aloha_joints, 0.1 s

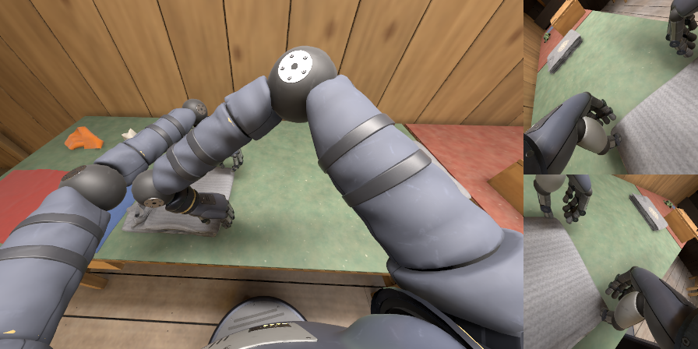R joints 112 -15 -120 91 110 -85 172, 400 69 866, -3 13 -99, 22 -97 -13, 26, tips 15 27 124, 21 67 126, 4 67 126, -13 68 122, -28 70 109. L joints 79 9 -75 48 101 -84 -75, 608 14 866, 6 13 -99, 37 92 14, 26, tips 15 -27 125, 21 -67 125, 4 -68 126, -12 -68 122, -28 -70 109. Torso joints 628. Base. Head -12 48. Camera 127 -16 1338, 65 -14 -74, -21 -98 0
[1.374, 0.150, -1.317, 0.844, 1.763, -1.464, -1.310, 0.27, 0.015, -0.027, 0.125, 0.021, -0.067, 0.125, 0.004, -0.068, 0.126, -0.012, -0.068, 0.122, -0.028, -0.070, 0.109, 1.957, -0.263, -2.090, 1.597, 1.922, -1.488, 3.002, 0.27, 0.015, 0.027, 0.124, 0.021, 0.067, 0.126, 0.004, 0.067, 0.126, -0.013, 0.068, 0.122, -0.028, 0.070, 0.109, 0.628, 0.000, 0.000, 0.000, -0.208, 0.838]

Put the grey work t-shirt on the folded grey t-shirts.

[1.372, 0.137, -1.317, 0.824, 1.766, -1.468, -1.321, 0.26, 0.015, -0.027, 0.125, 0.021, -0.067, 0.126, 0.004, -0.067, 0.126, -0.012, -0.068, 0.122, -0.028, -0.070, 0.109, 1.974, -0.270, -2.115, 1.590, 1.959, -1.460, 3.008, 0.27, 0.015, 0.026, 0.124, 0.021, 0.067, 0.125, 0.004, 0.067, 0.126, -0.013, 0.068, 0.122, -0.028, 0.070, 0.109, 0.629, 0.000, 0.000, 0.000, -0.208, 0.837]
